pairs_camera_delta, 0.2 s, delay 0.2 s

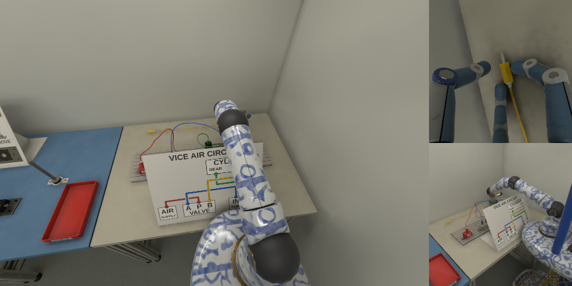R 160 -133 1044, 51 12 85, -54 81 21, 33, tips 0 -24 146, 22 13 146, -21 12 147. Base. Head -8 50. Camera 735, 0 -64 -77

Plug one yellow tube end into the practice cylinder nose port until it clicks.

position x=+0 y=+3 z=+3 rotation rx=-0.1 ry=+0.0 rz=+0.1 grip=-13 thumb thumb_x=+0 thumb_y=+8 thumb_z=+0 index index_x=-4 index_y=-3 index_z=+0 middle middle_x=+6 middle_y=-4 middle_z=+0 | base forward=+0 left=+0 turn_left=+0.0 | head pan=+0.0 tilt=-0.1
